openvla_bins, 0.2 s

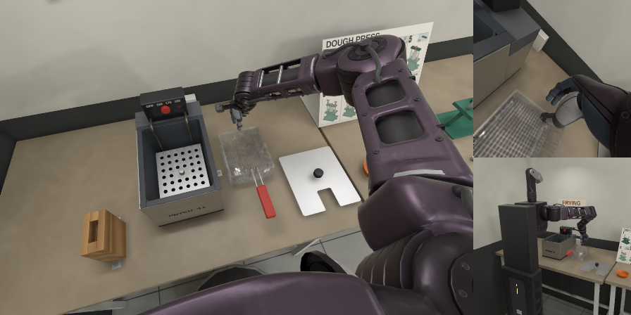R 4 -111 730, 5 69 72, -24 -69 68, 23, tips 13 22 105, 20 57 105, 5 57 105, -8 34 56, -18 33 50. Base. Head -16 58. Camera 674, 0 -53 -85

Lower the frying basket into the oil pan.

128 130 132 128 128 128 63 128 130 128 128 126 128 128 126 128 128 128 128 128 128 128 128 128 128 128 128
